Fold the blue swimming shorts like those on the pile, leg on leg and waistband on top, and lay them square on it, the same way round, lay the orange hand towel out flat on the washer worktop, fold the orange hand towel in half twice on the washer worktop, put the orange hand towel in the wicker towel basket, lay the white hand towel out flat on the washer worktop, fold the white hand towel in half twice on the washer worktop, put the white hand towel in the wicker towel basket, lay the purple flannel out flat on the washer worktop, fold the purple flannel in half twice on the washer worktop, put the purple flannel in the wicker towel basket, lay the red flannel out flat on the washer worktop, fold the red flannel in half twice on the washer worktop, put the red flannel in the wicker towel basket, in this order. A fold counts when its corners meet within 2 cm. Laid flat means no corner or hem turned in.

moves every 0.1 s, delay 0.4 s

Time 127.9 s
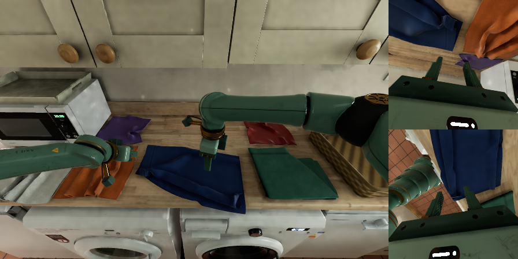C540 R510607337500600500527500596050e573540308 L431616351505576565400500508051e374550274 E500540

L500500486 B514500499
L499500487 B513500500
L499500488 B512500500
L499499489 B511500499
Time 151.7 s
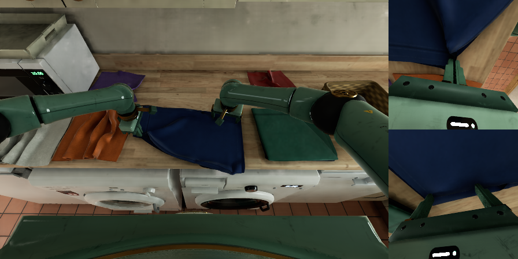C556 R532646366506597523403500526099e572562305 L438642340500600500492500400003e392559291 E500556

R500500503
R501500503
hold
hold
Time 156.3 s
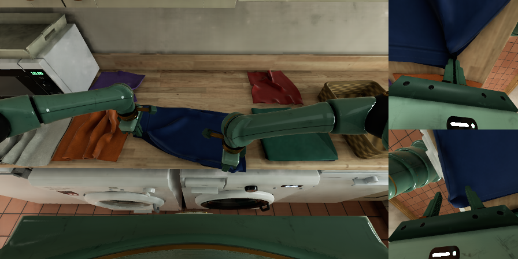C556 R526639309500600500518500598053e592559300 L438642340500600500492500400003e392559291 E500556

R501505498500500500487
R500503498
R499501499500500500476
R499500499
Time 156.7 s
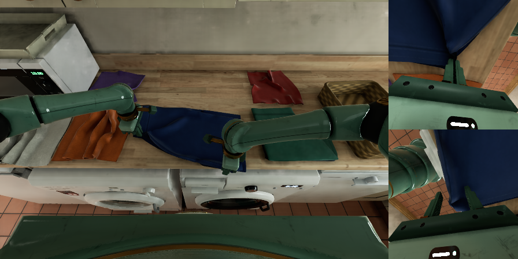C556 R527644307500600500518500598053e592561298 L438642340500600500492500400003e392559291 E500556

R500499498500500500490
R500499498500500500490
R500500499500500500497
R500500499
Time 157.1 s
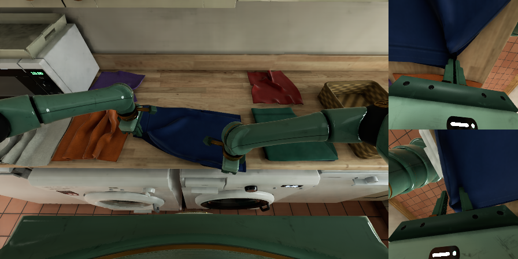C556 R527645307500600500518500598028e592562298 L438642340500600500492500400003e392559291 E500556

R500500499500500500493
R500499499500500500493
R500499499500500500495
hold
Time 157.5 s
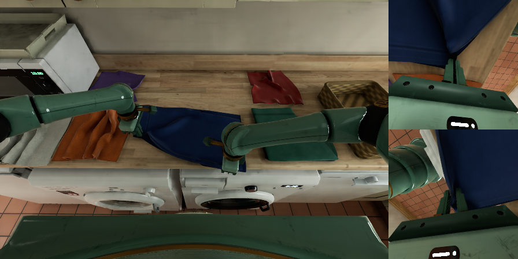C556 R527645306500600500518500598015e592562298 L438642340500600500492500400003e392559291 E500556

hold
hold
hold
hold
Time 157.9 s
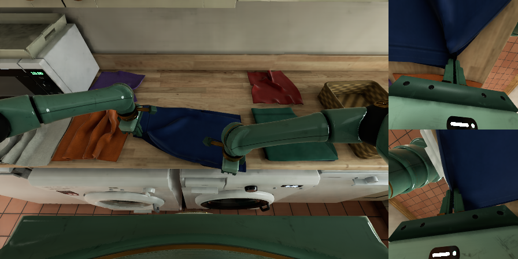C556 R527645306500600500518500598002e592562298 L438642340500600500492500400003e392559291 E500556

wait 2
R501492502502499500500 L498493502503500500500
R501483505504498499500 L497487504505499500500
R501475508506497499500 L496481506507499499500
R501471511507496499500 L495479508509499499500
R502470513507496499500 L495478509510499499500
R502470514507497499500 L495479510510499499500
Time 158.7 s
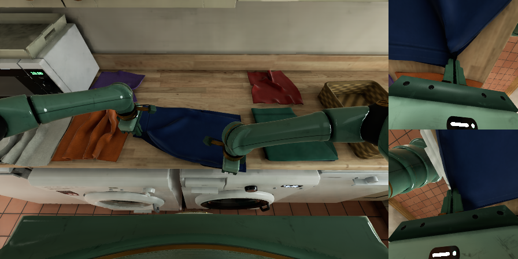C556 R527642307500600503517497599002e593560299 L437639341500600504493504400003e390557291 E500556

R501470515508498499500 L495480511510500499500
R501470516509499499500 L496481512509500500500
R501471517509500499500 L496482513509500500500
R501471518509500499500 L496483514509500499500
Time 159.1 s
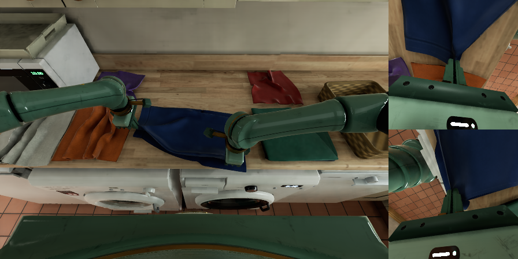C556 R528629313500599514511486598002e595552300 L435630345501598518494518402003e385554287 E500556

R501471520509500499500 L497484514509500499500
R501472521509500499500 L498484515509500500500
R501473521509500499500 L498485516509499500500
R501474522508500500500 L499485516509499499500
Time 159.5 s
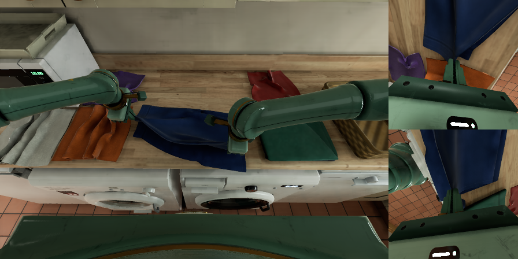C556 R528617320501596526510474596002e596545301 L433623350502595530494531405003e382551285 E500556

R501475523508500500500 L499485517508500499500
R501476524508500499500 L500485518507500500500
R501476525507500499500 L501486519506500500500
R501477526507500500500 L501487520506500500500
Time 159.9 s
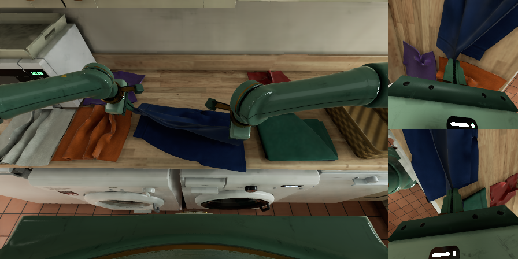C556 R528607328502593537510463592002e597540302 L433617356502591541495541409003e381550285 E500556

R501478527507500500500 L501488521507500499500
R501479527507500499500 L501489521507500499500
R501481527507500499500 L501491521506500500500
R501482528507500500500 L501492522505500500500
